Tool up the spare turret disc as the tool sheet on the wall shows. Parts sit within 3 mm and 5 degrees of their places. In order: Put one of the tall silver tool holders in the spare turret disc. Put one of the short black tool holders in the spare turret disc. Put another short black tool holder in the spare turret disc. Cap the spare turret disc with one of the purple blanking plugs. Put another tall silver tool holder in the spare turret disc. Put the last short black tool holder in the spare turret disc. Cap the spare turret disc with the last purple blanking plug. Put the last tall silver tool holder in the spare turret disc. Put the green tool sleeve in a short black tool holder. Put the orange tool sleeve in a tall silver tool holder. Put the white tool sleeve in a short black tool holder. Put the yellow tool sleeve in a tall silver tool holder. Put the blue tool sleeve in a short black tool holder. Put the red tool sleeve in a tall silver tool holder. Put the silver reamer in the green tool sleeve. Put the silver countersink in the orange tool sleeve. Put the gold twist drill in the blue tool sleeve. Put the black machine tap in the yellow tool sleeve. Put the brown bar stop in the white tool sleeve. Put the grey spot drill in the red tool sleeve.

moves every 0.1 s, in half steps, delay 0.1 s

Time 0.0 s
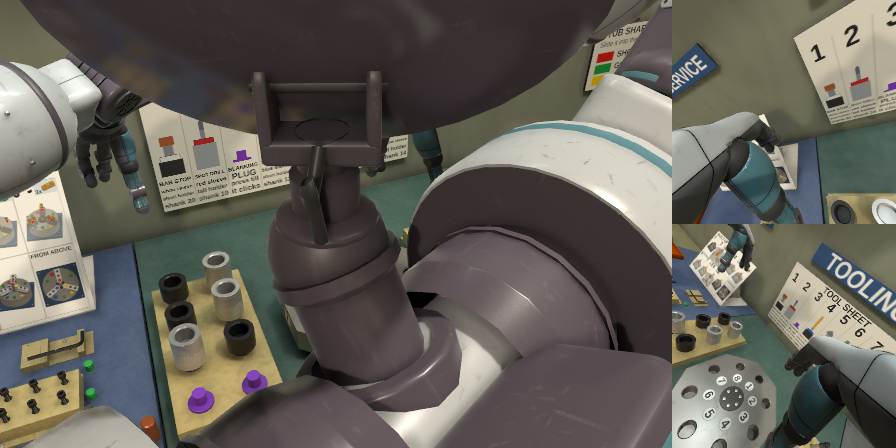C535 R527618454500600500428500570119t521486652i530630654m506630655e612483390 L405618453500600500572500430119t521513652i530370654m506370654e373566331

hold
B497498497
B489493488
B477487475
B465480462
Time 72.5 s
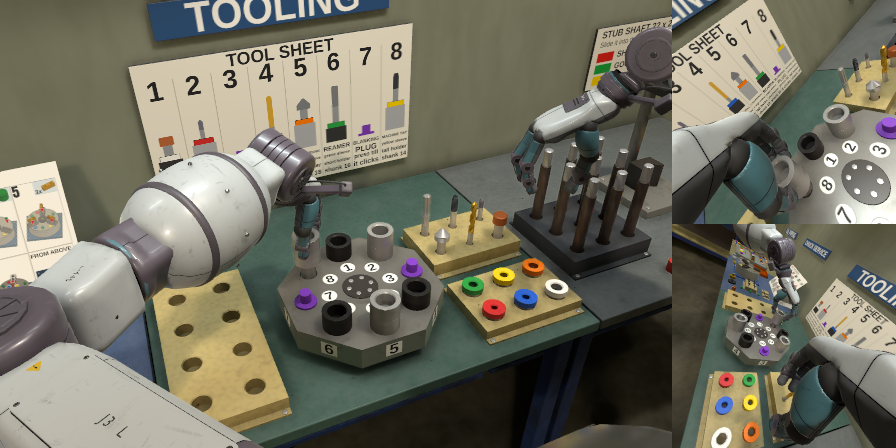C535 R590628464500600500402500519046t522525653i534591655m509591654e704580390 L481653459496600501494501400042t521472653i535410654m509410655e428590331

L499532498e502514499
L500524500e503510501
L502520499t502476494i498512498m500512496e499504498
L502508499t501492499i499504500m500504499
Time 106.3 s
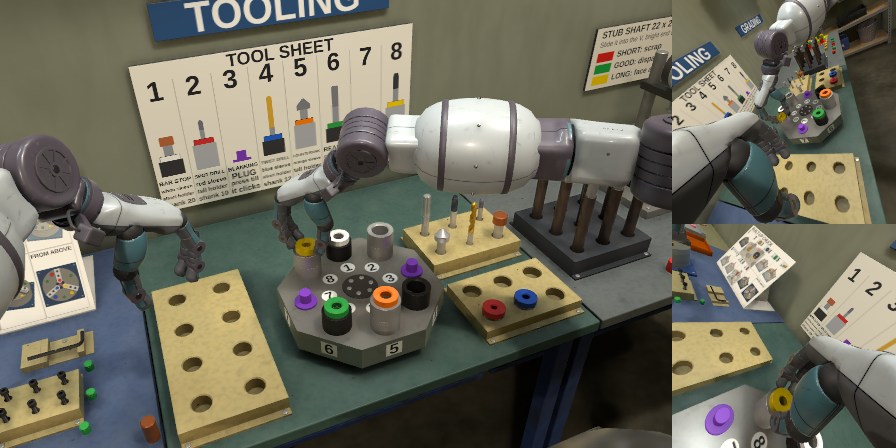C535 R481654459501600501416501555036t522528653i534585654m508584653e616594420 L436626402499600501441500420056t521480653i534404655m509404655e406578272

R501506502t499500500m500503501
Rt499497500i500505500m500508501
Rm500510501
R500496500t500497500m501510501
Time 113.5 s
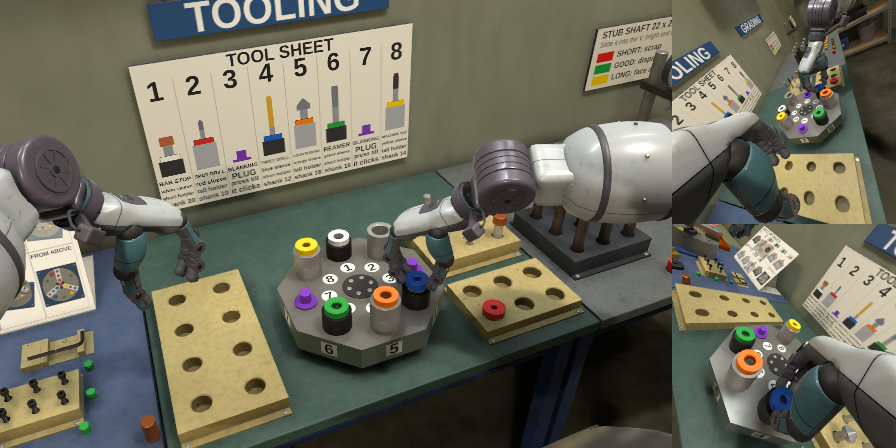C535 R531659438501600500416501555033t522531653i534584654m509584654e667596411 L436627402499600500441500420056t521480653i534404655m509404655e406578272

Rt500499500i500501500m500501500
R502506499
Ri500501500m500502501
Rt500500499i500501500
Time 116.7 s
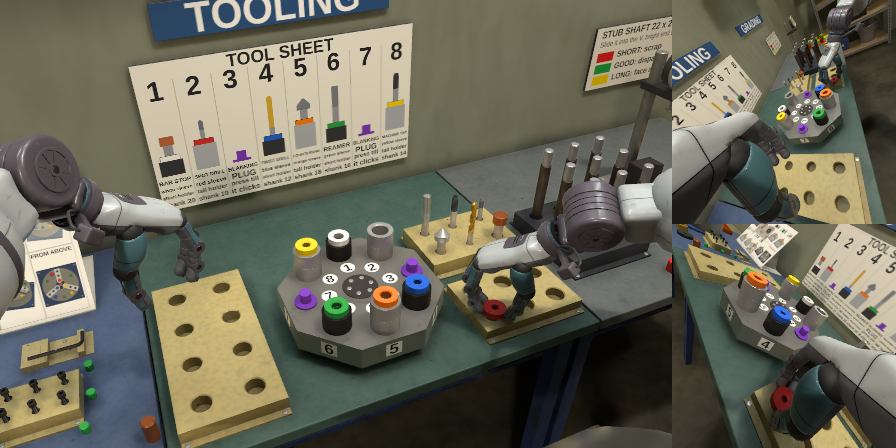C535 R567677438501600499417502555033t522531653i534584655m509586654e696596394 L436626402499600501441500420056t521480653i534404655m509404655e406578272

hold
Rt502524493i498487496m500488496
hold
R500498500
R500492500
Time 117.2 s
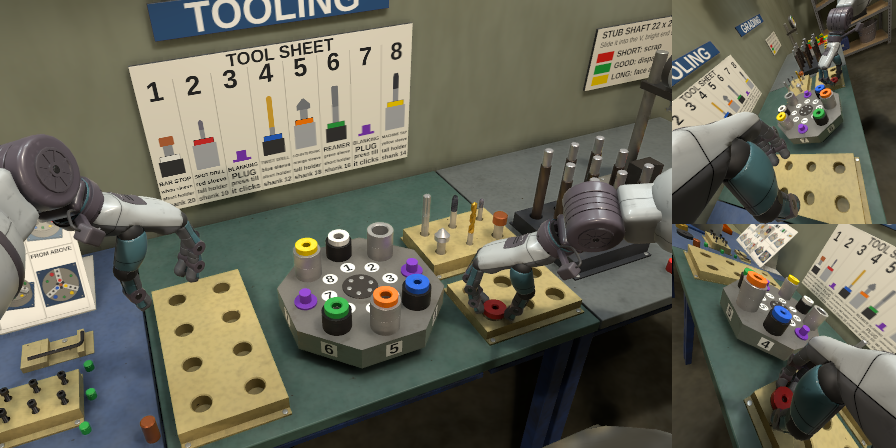C535 R567677438502600499417502555032t522532653i534584655m509585654e696596394 L436626402499600501441500420056t521480653i534404655m509404655e406578272

R500484500
R500470500
R498454501
R491430505e500472506
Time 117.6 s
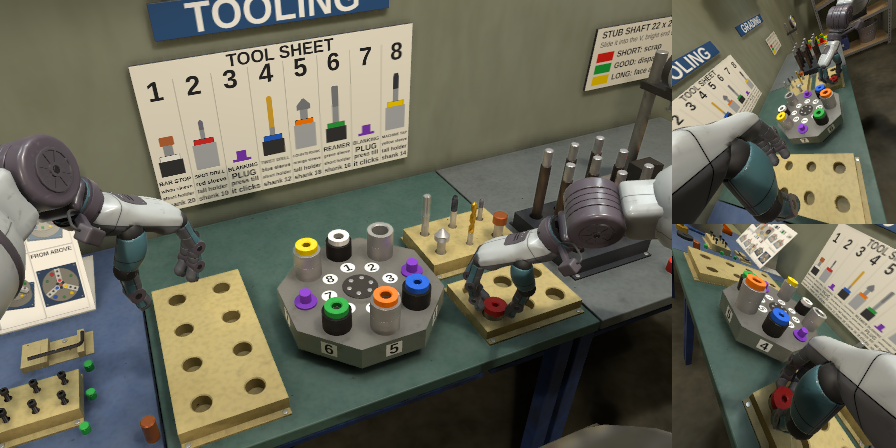C535 R567674438501600499417502555032t522532653i534584655m509585654e697594394 L436626402499600500441500420056t521480653i534404655m509404655e406578272

R481414511e490470514
R455414529e467474531
R432432546e439486548
R413448560e419492558
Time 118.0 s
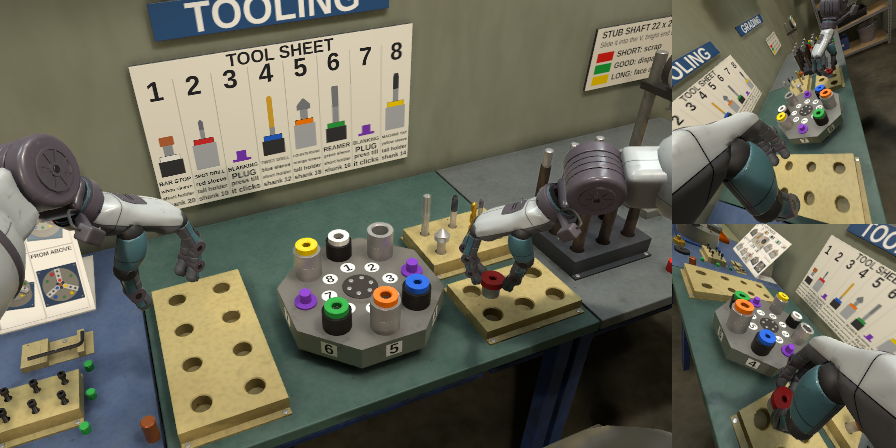C535 R561658442501600499417501555032t522532653i534584655m509585654e691589400 L436626402499600501441500420056t521480653i534404655m509404655e406578272

R408462564e410498557
R407466566e407498554
R407466566e403494550
R406466564e401494545
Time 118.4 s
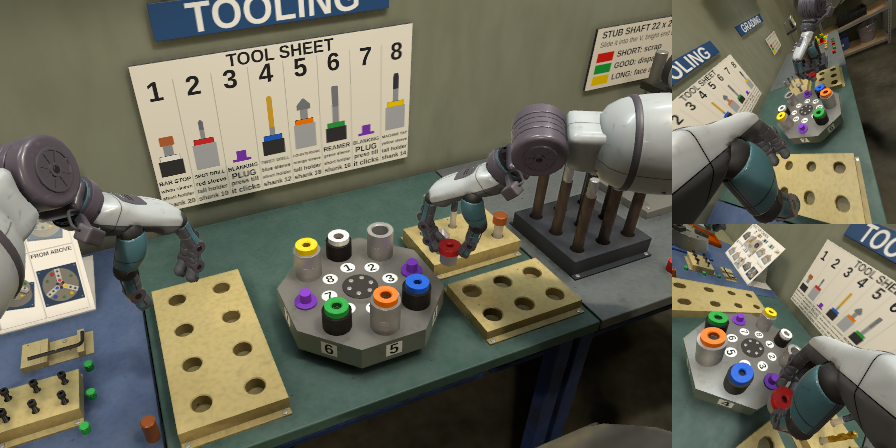C535 R542650456502600499416502555032t522532653i534584655m509585654e671588411 L436627402499600500441500420056t521480653i534404655m509404655e406578272

R406466564t501523494e401492539
R408470564e402492534
R418480560e408494528
R443498542e435504515
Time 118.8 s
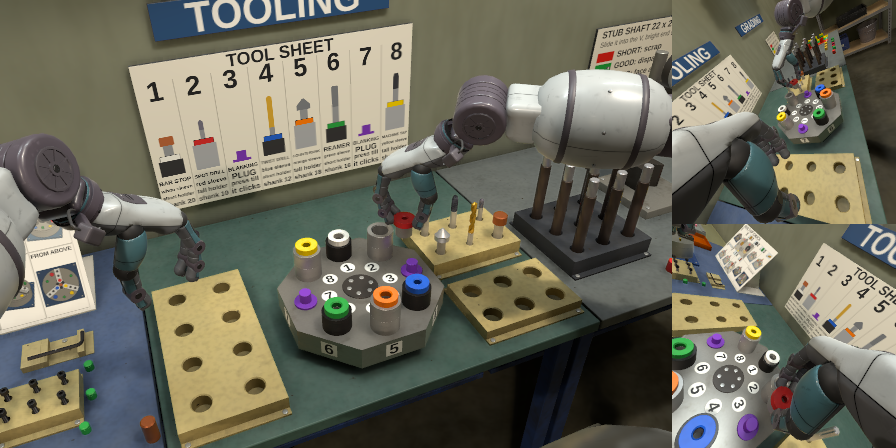C535 R523644468502600499416503555032t522532653i534584655m509585654e650587418 L436627402499600500441500420056t521480653i534404655m509404655e406578272

R470510524e466506506
R492514507e490506502
hold
hold
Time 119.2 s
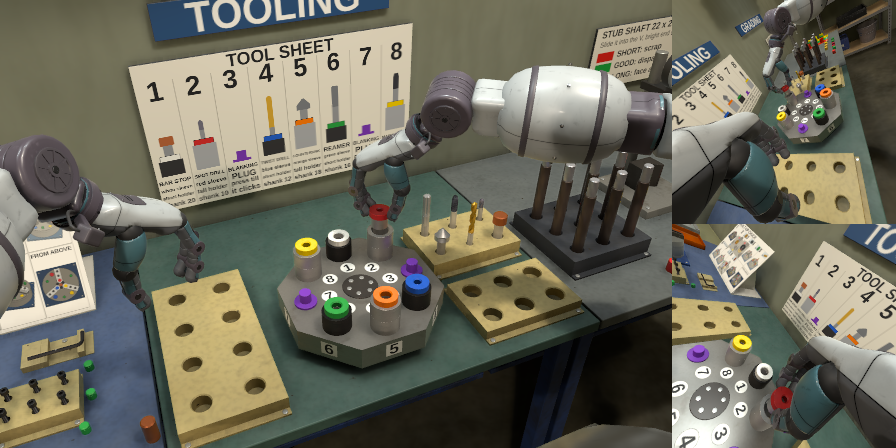C535 R517646473502600499416502555032t522532653i534584655m509585654e646588419 L436627402499600500441500420056t521480653i534404655m509404655e406578272

hold
R499506498
R499516498
R499526498
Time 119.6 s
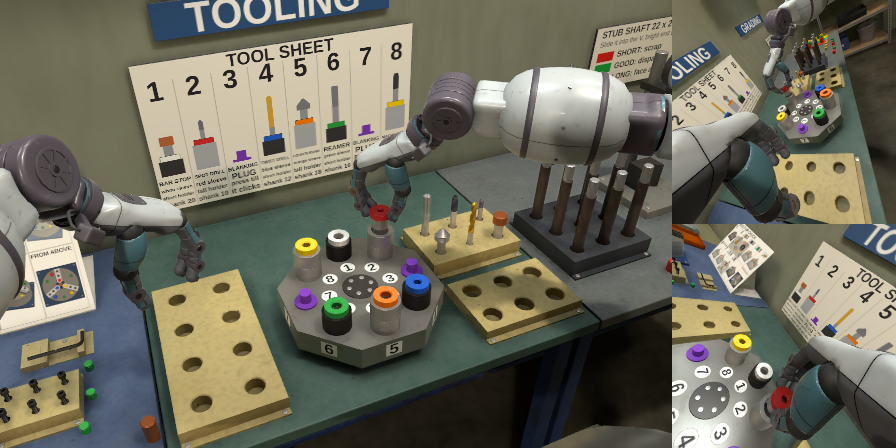C535 R516647473502600500416502555032t522532653i534584655m509585654e646589419 L436626402499600501441500420056t521480653i534404655m509404655e406578272

R500530500
R500528500
R500524500t500518496i499491498m500491498
R500514500t500506498i500497499m500497499
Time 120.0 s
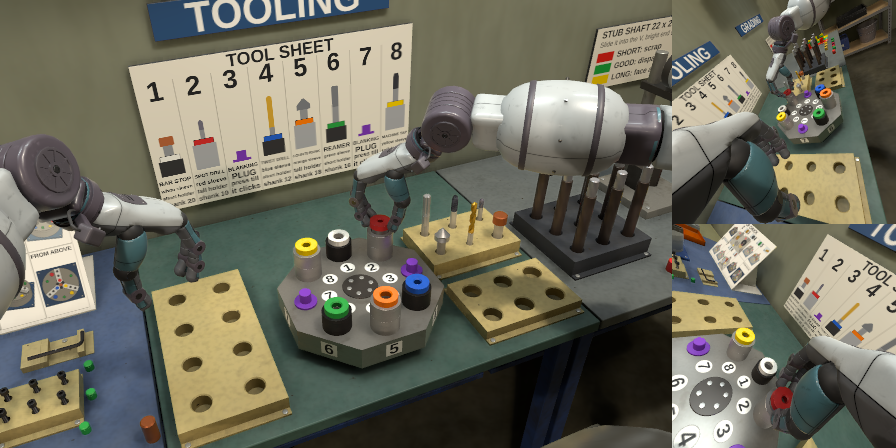C535 R517653473502600499417502555032t522532653i534584654m509585654e645592418 L436627402499600500441500420056t521480653i534404655m509404655e406578272

R501506497t501500500i500501500m500501500
R502506499t500500499
R500506500500500500500t500501500i500501500m500502501
Rt499500500i500501500m500502501
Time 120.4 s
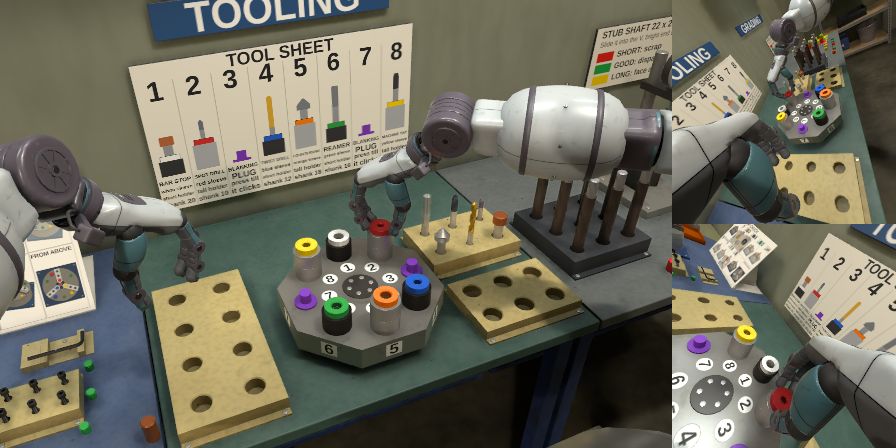C535 R517654473501600500416501555035t522529653i534585655m508585653e646592418 L436626402499600501441500420056t521480653i534404655m509404655e406578272

Rt500498500i500503500m500505501
Rt500495500i499506500m500509501
R500504500t500494500m501510501
R500488500t500497500m501509501
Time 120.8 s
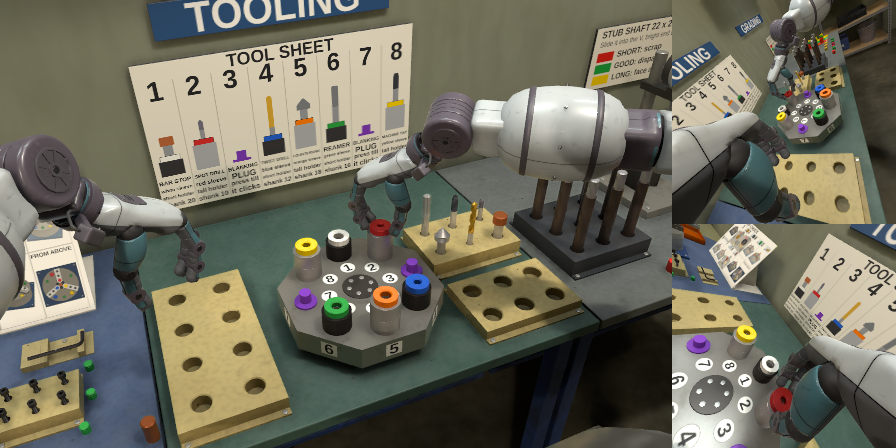C535 R517654473501600500416501555044t522526653i534589655m509591654e646593418 L436626402499600501441500420056t521480653i534404655m509404655e406578272

R503466503t499500500m501500500e503478503
R519450516t500501500m500496500
R538450535501502502500t500503500i500499500m500499500
R556464554501506504500t500506500i500495500m500497500
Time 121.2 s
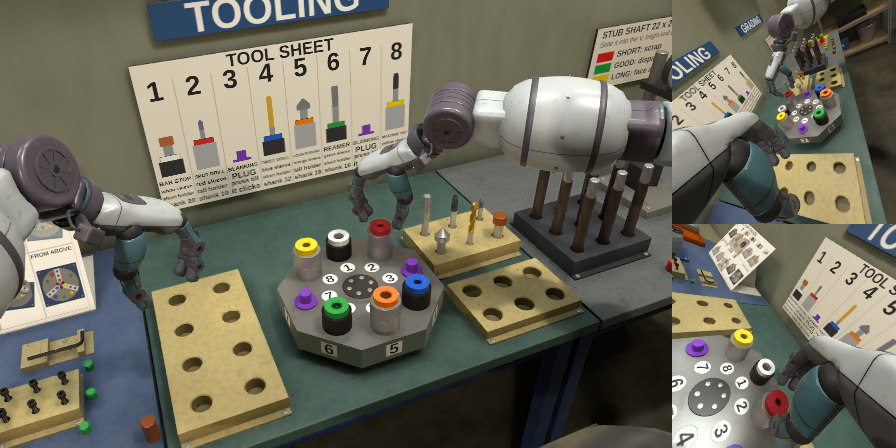C535 R519647475501600500417501555047t521525653i533591655m509592654e648588418 L436626402499600501441500420056t521480653i534404655m509404655e406578272

R569484566504508505500t500509500i500492500m500495500
R577498570504508505500t500511500i500490500m500491500e545500488
R575500570504506505500t500504500i500495500m500490500e539494490
R569504566504506505500t500504500i500495500
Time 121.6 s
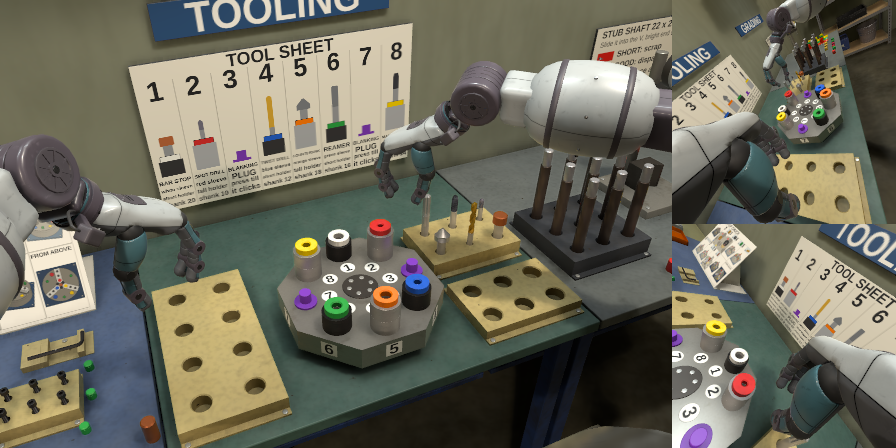C535 R533644488498600502419497559028t522535653i533582655m509586654e657588416 L436626402499600501441500420056t521480653i534404655m509404655e406578272

R562514558503506503500t500503500i500496500m500495500
R541522536t500502500i500499500m500499500
R516526515t501509498i500496499m499495499
R501520502t500501500i500499500m500498500
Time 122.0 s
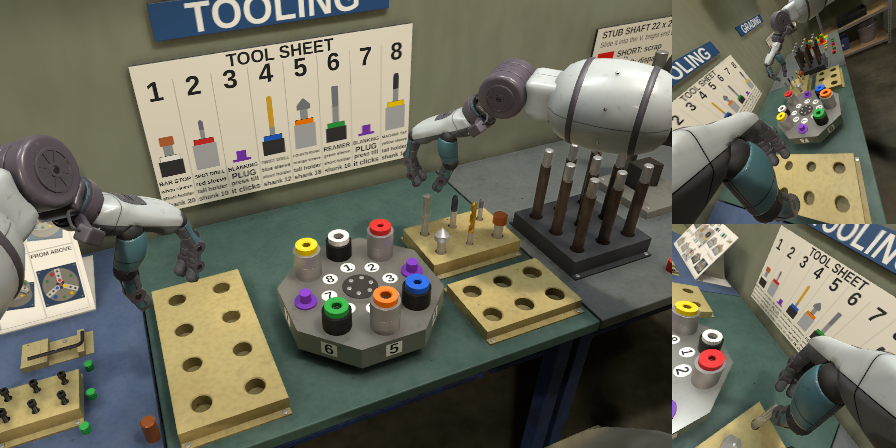C535 R543647498496600504421494561021t522538653i533578655m509580654e660590415 L436626402499600501441500420056t521480653i534404655m509404655e406578272

Rt500506498i500497499m500497499
R500498500t499497500i500501500m500500501
hold
hold
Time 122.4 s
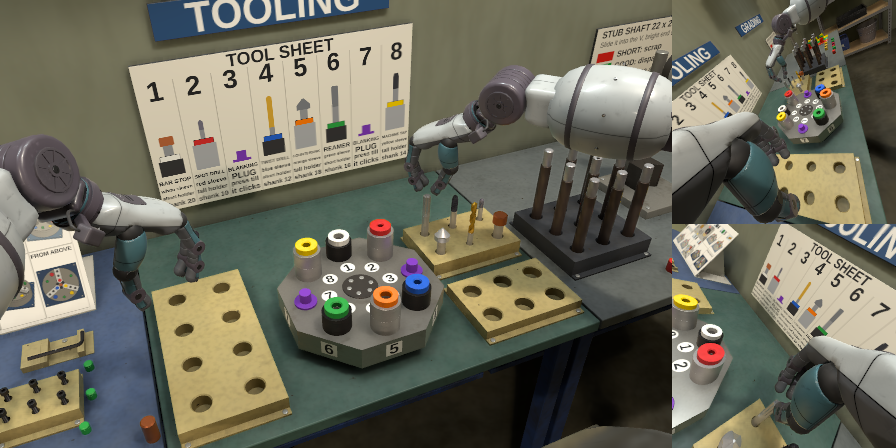C535 R543648498496600504421494561015t522541652i533576654m509577654e660590415 L436626402499600501441500420056t521480653i534404655m509404655e406578272

Rt500498501
R500514500
R500542500501502502500
R500564500t500503500i500498500m500496499
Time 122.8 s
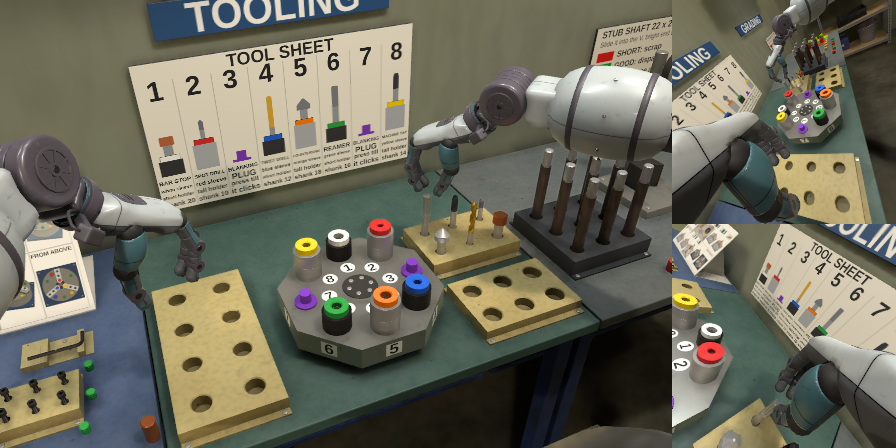C535 R543652499496600504422494562019t521538653i533577654m509577655e660592414 L436626402499600501441500420056t521480653i534404655m509404655e406578272

R500566500t500505500i500497501m500494500e495524498
R500550500t500505500i500496501e494514500
R500532500t500505500i500495500m500495500
R501518497t500505500i500493500m500494500
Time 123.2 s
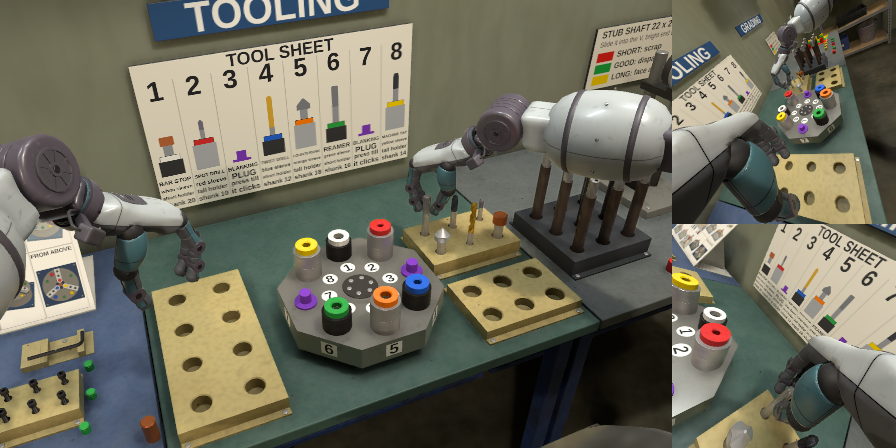C535 R543663499496600504422494562009t521543653i534573655m509571655e659596414 L436626402499600501441500420056t521480653i534404655m509404655e406578272

R500506500t500501499i500498499m500499499
Rt500506498i499497498m500498498
Rt501512496i499495498m500496497
R500500500t502516495i499493498m499493497
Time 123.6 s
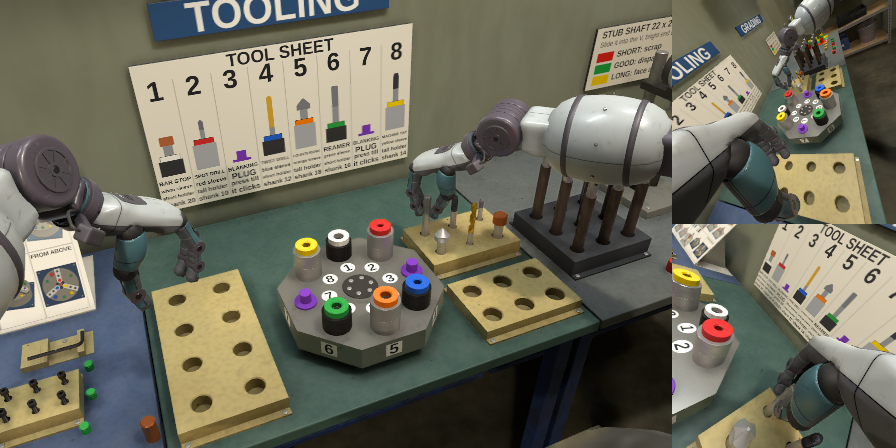C535 R543663499495600505422494562005t521545653i534572655m509569654e659597414 L436626402499600501441500420056t521480653i534404655m509404655e406578272

Rt502514495
Rt501514495i498492497
Ri498491497
Ri498490497
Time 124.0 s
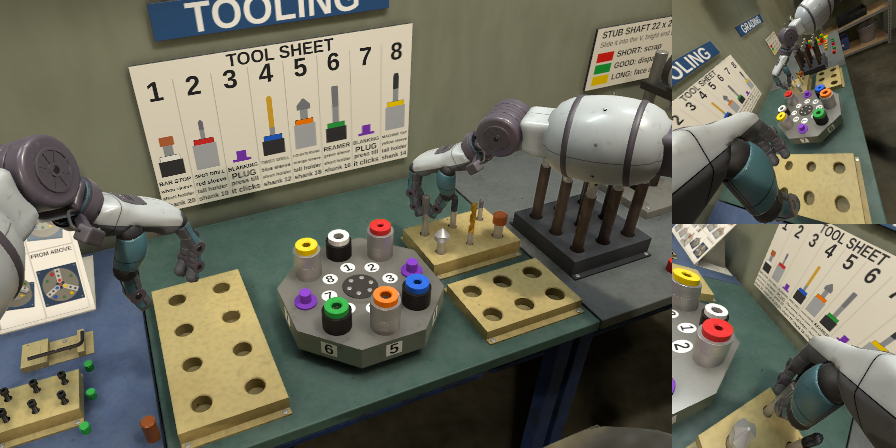C535 R543664498495600505422494562002t521547652i534572655m508567653e659597414 L436626402499600501441500420056t521480653i534404655m509404655e406578272

R500498500
R500494500
R500490500
R500486500
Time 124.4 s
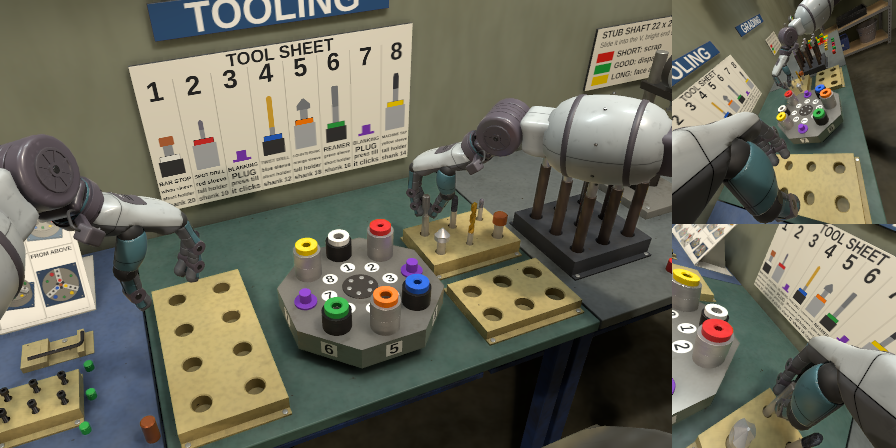C535 R543663499495600504422494562002t521547652i535571655m508567653e659596414 L436627402499600501441500420056t521480653i534404655m509404655e406578272

R500488500
R500488500
R500488500
R500486500t502513496i497490496m501497499
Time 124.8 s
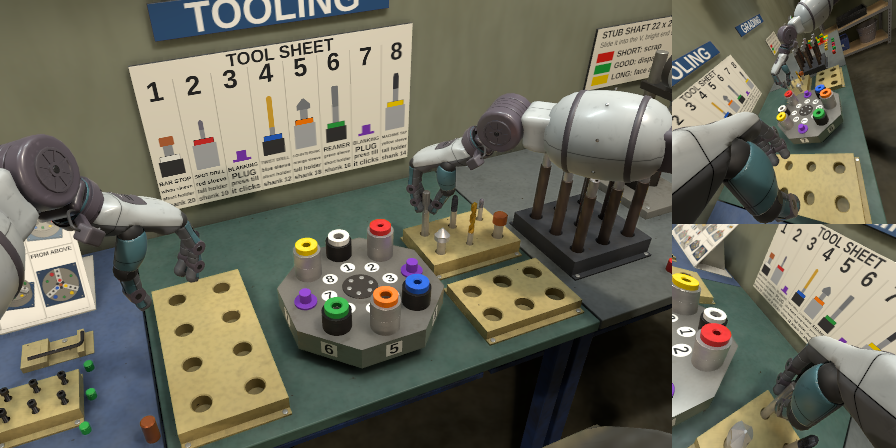C535 R543660499495600505422493562002t521547652i535571655m508567653e659595414 L436626402499600501441500420056t521480653i534404655m509404655e406578272

R500484500
R499484498
R499478498
R500466500
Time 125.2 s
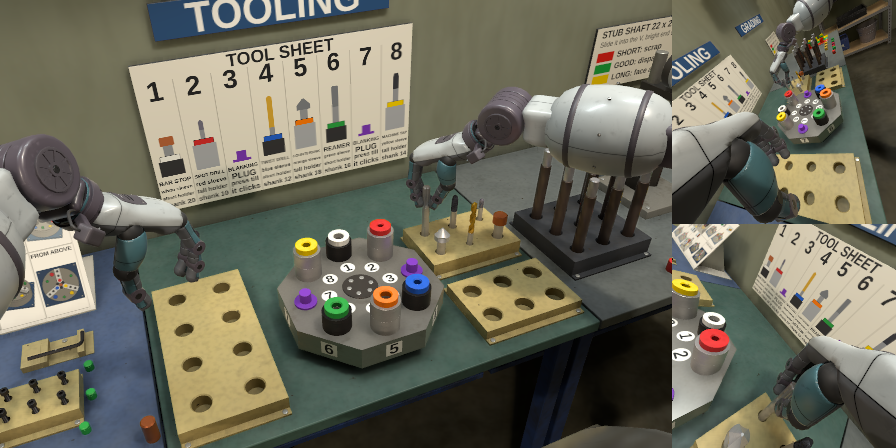C535 R543657498495600504422494562002t522547652i534572655m509567653e660594414 L436626402499600501441500420056t521480653i534404655m509404655e406578272

R501444502
R500420500e504462505
R495400493e505452507
R486390480e506450504
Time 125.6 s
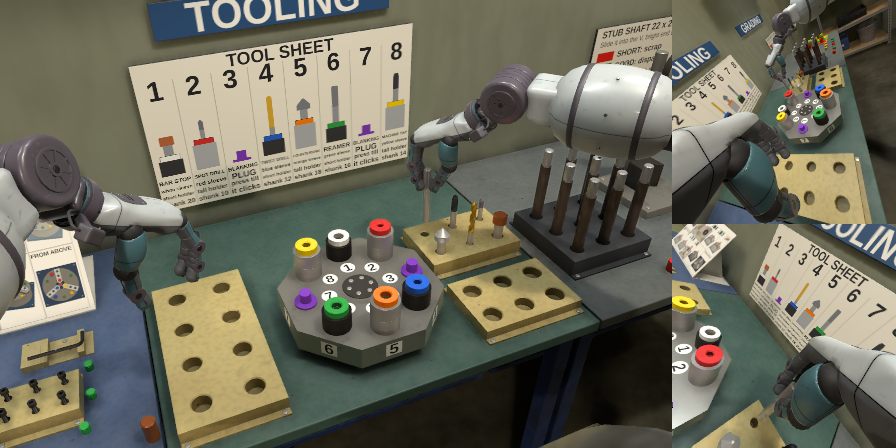C535 R543642498495600505422493562002t522547652i534572655m509567653e661587415 L436626402499600501441500420056t521480653i534404655m509404655e406578272

R475400460e503460503
R458412439e498460505
R449440419e497474503
R440462407497498499500e489480506
